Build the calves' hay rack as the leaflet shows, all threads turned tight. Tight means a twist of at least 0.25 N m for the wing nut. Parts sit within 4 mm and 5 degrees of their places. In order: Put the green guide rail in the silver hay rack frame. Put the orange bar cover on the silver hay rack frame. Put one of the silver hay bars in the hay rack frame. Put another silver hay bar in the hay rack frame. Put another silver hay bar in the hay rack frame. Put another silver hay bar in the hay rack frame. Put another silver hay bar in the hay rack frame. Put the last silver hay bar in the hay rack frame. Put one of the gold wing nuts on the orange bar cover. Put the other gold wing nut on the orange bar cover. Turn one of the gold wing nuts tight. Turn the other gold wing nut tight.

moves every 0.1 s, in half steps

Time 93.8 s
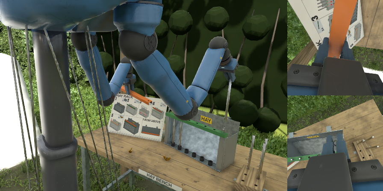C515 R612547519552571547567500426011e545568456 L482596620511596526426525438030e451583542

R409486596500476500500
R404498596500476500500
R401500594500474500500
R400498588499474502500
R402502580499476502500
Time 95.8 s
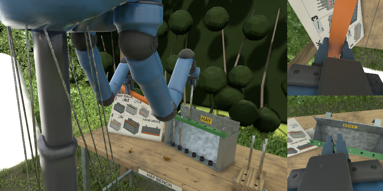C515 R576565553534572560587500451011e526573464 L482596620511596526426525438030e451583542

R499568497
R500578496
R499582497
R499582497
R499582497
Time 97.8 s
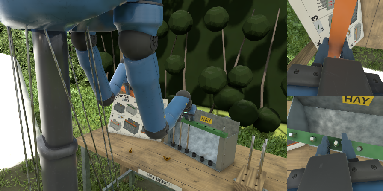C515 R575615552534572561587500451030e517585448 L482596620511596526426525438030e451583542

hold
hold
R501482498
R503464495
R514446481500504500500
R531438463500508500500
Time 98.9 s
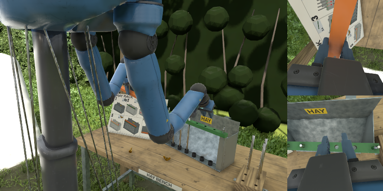C515 R598602528546572553575500434030e521587441 L482596620511596526426525438030e451583542

R586498401500524500500
R586498401500526500500
R586498401500526500500
R587498399500524500500
R587498399499524497500
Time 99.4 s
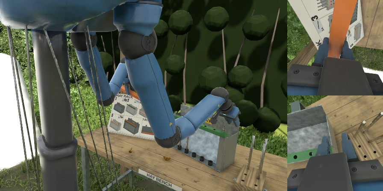C515 R622602500556572541558501419030e527587434 L482596620511596526426525438030e451583542

R586496401499526497500
R585498402500526500500
R577510411500522500500
R564524424498518499500
R536538454498512499500
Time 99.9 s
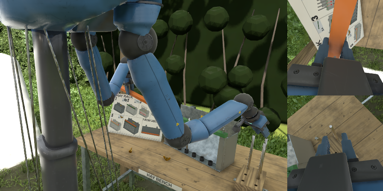C515 R644604476564572528540500408030e536584430 L482596620511596526426525438030e451583542

R513548482
R499544497
R497528501501500498470
R497512501
R498504499
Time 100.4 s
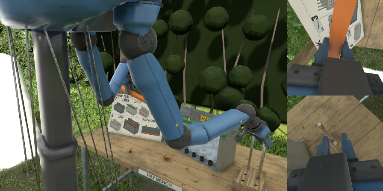C515 R646613474565571527538500407030e534585428 L482596620511596526426525438030e451583542

hold
R500500500
hold
hold
hold
R500484500
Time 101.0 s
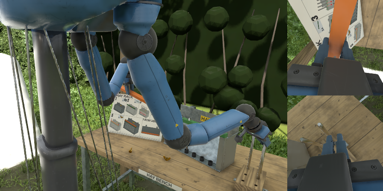C515 R646614474565571526538500407011e534585429 L482596620511596526426525438030e451583542

R500464500
R500444500
R498430499
R494410506500498500500
R487396518500496500500
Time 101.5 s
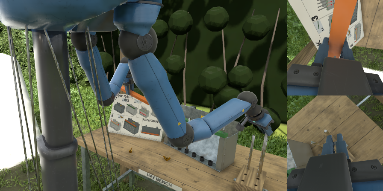C515 R645597474565571527538500408011e538583430 L482596620511596526426525438030e451583542

R473396542500490500500
R459404566500486500500
R452408576500484500500
R448408579500482500500
R446412579500482500500
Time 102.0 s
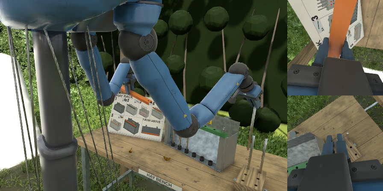C515 R634571491561572535550500413011e543577440 L482596620511596526426525438030e451583542

R443418580500482500500
R436424583500480500500
R431430584500478500500
R425440585502478501500
R418452585502478501500
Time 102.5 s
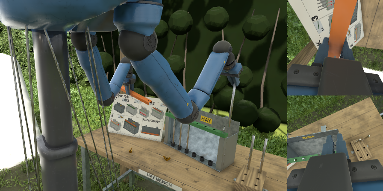C515 R616551514553572545565500424011e545569454 L482596620511596526426525438030e451583542

R411468586500478500500
R405484584500476500500
R401494582500476500500
R407504576500478500500
R432526556499484502500
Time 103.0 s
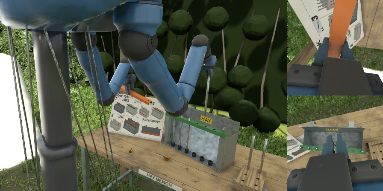C515 R593547535543572554579500438011e536567465 L482596620511596526426525438030e451583542

R458548533499490502500
R483548513502494501500
R496536500
R500518496
hold
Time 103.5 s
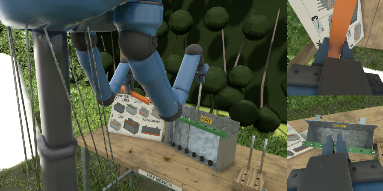C515 R584557542538573557583501444011e531573462 L482596620511596526426525438030e451583542

hold
hold
R503508499
R504518500
R503524499
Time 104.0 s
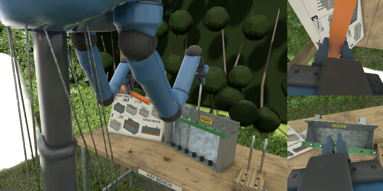C515 R585560542538572557583501444011e530573462 L482596620511596526426525438030e451583542

R501532498
R499550497
R495566497501500498500
R495576497
R498582496501502498500
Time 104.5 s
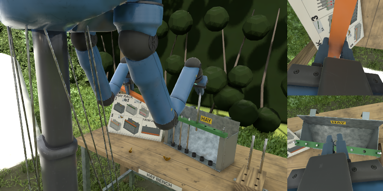C515 R585575542539572558583500444011e525580455 L482596620511596526426525438030e451583542

R499584497
R499582497500500500500
R498582499
R498582499
R499576497
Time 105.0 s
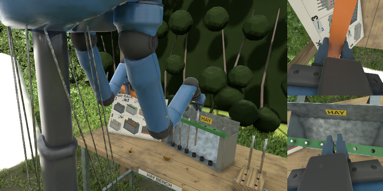C515 R585599542540572557582500443011e520585446 L482596620511596526426525438030e451583542

R499566497
R499550497
R498536499
R498530499
R498526499500500500519
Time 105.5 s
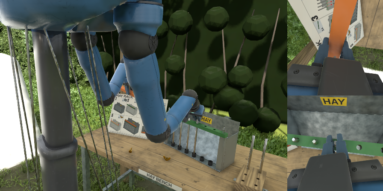C515 R585613542540572558582500443011e518587443 L482596620511596526426525438030e451583542

R499514497
R499504497
hold
hold
hold
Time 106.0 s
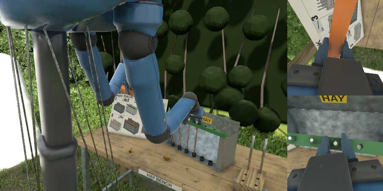C515 R585615542540572558582500443030e517587443 L482596620511596526426525438030e451583542

R500498500
hold
hold
R498482499
R502462497
R518444486500504500500
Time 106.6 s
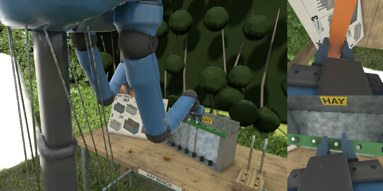C515 R585611542540572558582500443030e518587443 L482596620511596526426525438030e451583542

R538438470500508500500
R566458444500514500500
R590484424500522500500
R603496416500524500500
R603496416500524500500
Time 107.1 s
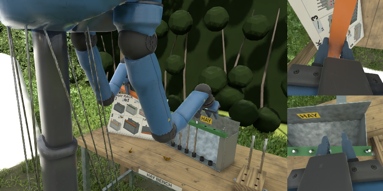C515 R605602526548572551573500431030e524586441 L482596620511596526426525438030e451583542

R601496415500524500500
R601498415500524500500
R600498416499524497500
R597498417499524497500
R588508423500522500500
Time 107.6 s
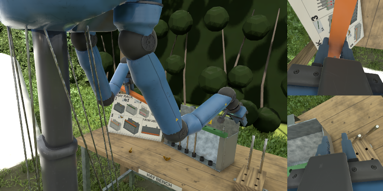C515 R633602503558571539556500417030e534583438 L482596620511596526426525438030e451583542

R575522436500518500500
R543540461
R514550485500504500500
R499542497
R497528501499500497470
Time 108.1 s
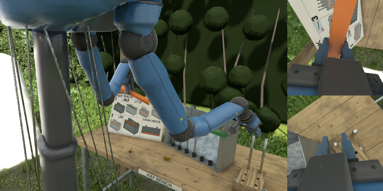C515 R644611494561572534548500412030e538581436 L482596620511596526426525438030e451583542

R497514501
R498504499500500500500
hold
hold
hold
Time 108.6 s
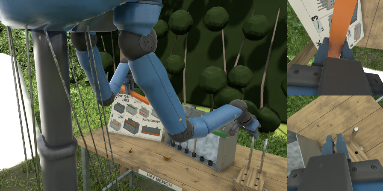C515 R643614494562571534548500412011e538582436 L482596620511596526426525438030e451583542

hold
hold
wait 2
R500482500
R500462500
R498442499
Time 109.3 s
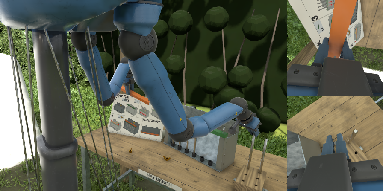C515 R643610494562571534548500412011e538581436 L482596620511596526426525438030e451583542

R498428499
R492408505500498500500
R483390513500496500500
R465386525500492500500
R449388539500490500500
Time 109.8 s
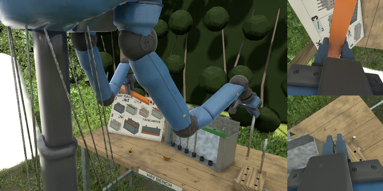C515 R639584497560571536551500414011e542578440 L482596620511596526426525438030e451583542

R438392546500488500500
R436394549500486500500
R432400552502484501500
R425406555502482501500
R417416561500482500500
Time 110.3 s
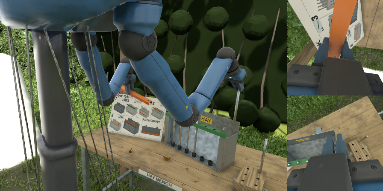C515 R621556511554572544562500422011e545571451 L482596620511596526426525438030e451583542

R410432568500480500500
R402460573499478502500
R401490575499478502500
R424522556500482500500
R453546534500488500500
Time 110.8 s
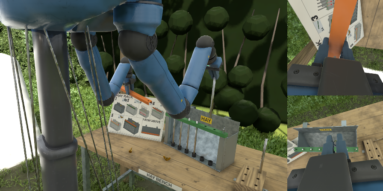C515 R597549529545572552576500434011e538570461 L482596620511596526426525438030e451583542

R478548512
R494538501
R501520498
R499506497
hold
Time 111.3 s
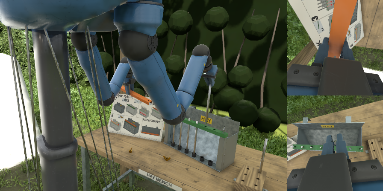C515 R594558531544572553577500436011e534574458 L482596620511596526426525438030e451583542

R498498499
R498500499
R500508500
R500516500
R498524499
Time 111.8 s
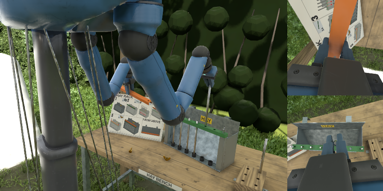C515 R594560531544572553577500436011e533575457 L482596620511596526426525438030e451583542

R498534499
R498550499
R499566497502500501500
R499578497
R499582497
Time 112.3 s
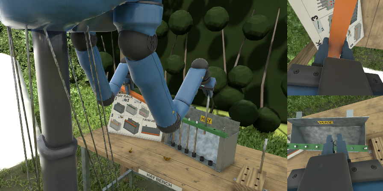C515 R594576531544572553577501436011e528581450 L482596620511596526426525438030e451583542

R499582497
R499584497
R498584499
R498580499
R499574497
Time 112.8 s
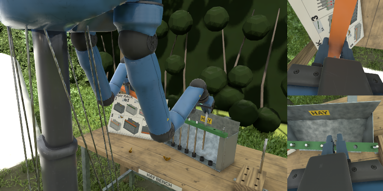C515 R594599531544572553577501436011e521586442 L482596620511596526426525438030e451583542

R499564497
R499550497
R498536499
R498530499
R498526499500500500519
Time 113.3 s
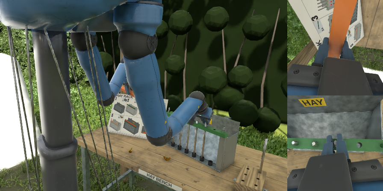C515 R594613531544572554577501436011e519588439 L482596620511596526426525438030e451583542

R498514499
hold
hold
hold
hold
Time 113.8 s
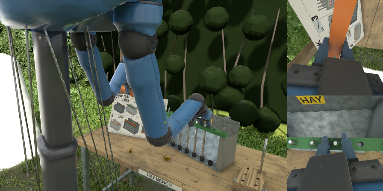C515 R594615531544572554577501436030e518588439 L482596620511596526426525438030e451583542

hold
hold
R499482497
R502464497
R518446486500502500500
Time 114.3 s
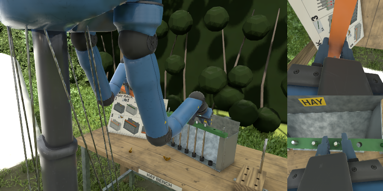C515 R594611531544572554577501436030e519588439 L482596620511596526426525438030e451583542

R540438471500508500500
R568456448500516500500
R594482429501520498500
R605496419501522498500
R608498419501522498500
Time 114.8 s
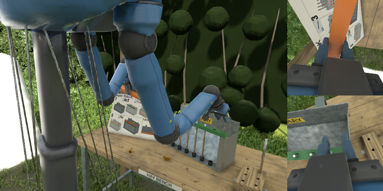C515 R614602516551572547567501426030e527586439 L482596620511596526426525438030e451583542

R605498419500522500500
R603498418498524499500
R605496419499524497500
R602498420501522498500
R592508428500520500500
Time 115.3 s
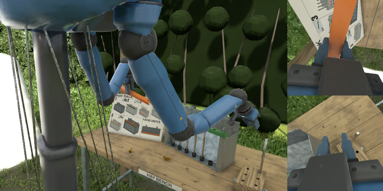C515 R644602494561571535550501413030e540580437 L482596620511596526426525438030e451583542

R578522440498518499500
R544538464499512497500
R513550487
R499544497
R497528501500500500470
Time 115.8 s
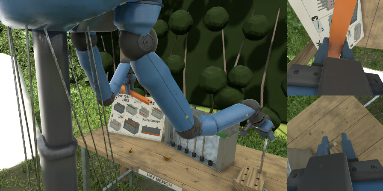C515 R655612485564571529542500409030e545578435 L482596620511596526426525438030e451583542

R497514501
hold
R500500500
hold
hold
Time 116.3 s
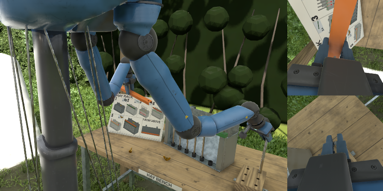C515 R655614486564571529542500409011e545578435 L482596620511596526426525438030e451583542

hold
hold
R498482499
R498464499
R500446500
R498430499
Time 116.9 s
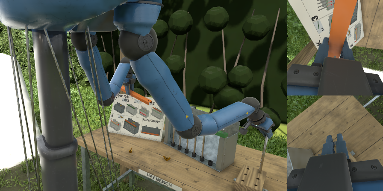C515 R655607486564571529542500409011e545578436 L482596620511596526426525438030e451583542

R492408505500498500500
R482392514500496500500
R459392531500492500500
R441400545500488500500
R431404553500484500500
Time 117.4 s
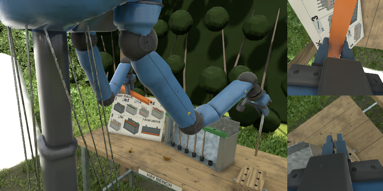C515 R646580492562571533547500412011e547575440 L482596620511596526426525438030e451583542

R429406557500484500500
R426408557500484500500
R424410556500484500500
R420416556500482500500
R413422559500482500500
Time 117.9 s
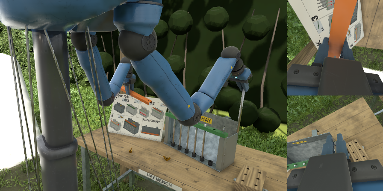C515 R626556507556572542560500420011e547570450 L482596620511596526426525438030e451583542

R403442560500482500500
R401468556499482502500
R422510541501486503500
R449544525502490501500
R475550510
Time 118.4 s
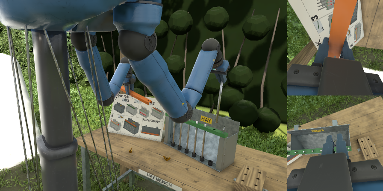C515 R604552520549572549570500429011e540572455 L482596620511596526426525438030e451583542

R493538500500498500500
R501520498
hold
R498500499
hold
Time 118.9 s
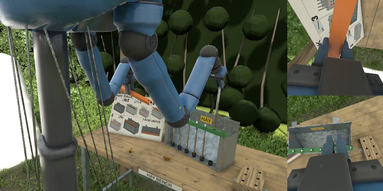C515 R603558520549572549571500430011e537575453 L482596620511596526426525438030e451583542

hold
hold
R501508498
R503518499
R503526499
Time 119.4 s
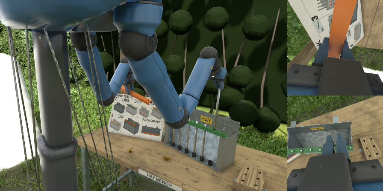C515 R603560520549572549571500430011e536576453 L482596620511596526426525438030e451583542

R501532498
R497550498
R497568498
R498578496
R499582497
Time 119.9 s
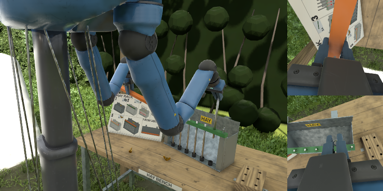C515 R603576520549572549571500430011e530582446 L482596620511596526426525438030e451583542

R498582499
R498582499
R498582499
R499580497
R499574497
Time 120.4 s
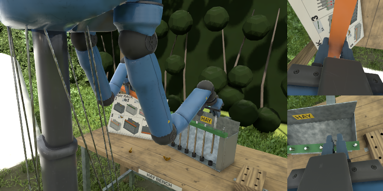C515 R603599520549572549571500430011e522587439 L482596620511596526426525438030e451583542

R499564497
R498550499
R498536499
R498528499
R498526499500500500519
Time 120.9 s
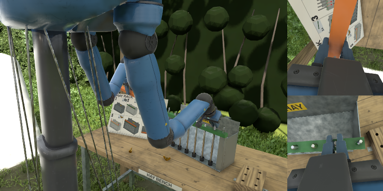C515 R603613520549572549571500430011e520589436 L482596620511596526426525438030e451583542

R499516497
R499504497
hold
hold
hold
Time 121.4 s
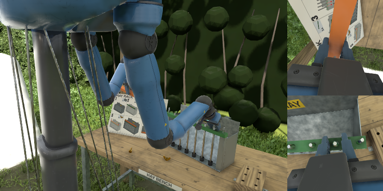C515 R603615520549572549571500430030e519589436 L482596620511596526426525438030e451583542

hold
R500484500 L512496489
R501466498 L528496478
R505444489499502502500 L551496461501500498500
R512430474494504506515 L570496445
